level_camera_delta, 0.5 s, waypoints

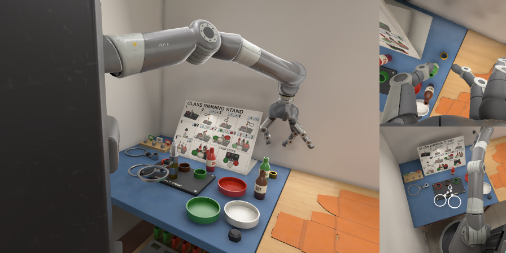R 386 326 936, 3 99 17, 97 1 -23, 42, tips 0 -34 176, 30 123 159, 0 32 178, -30 124 157. Base. Camera 499, 1 29 96, 100 -5 0

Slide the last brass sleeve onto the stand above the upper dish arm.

R505613501500568499499t500500500i500503497m500500500r500499501 B500500500
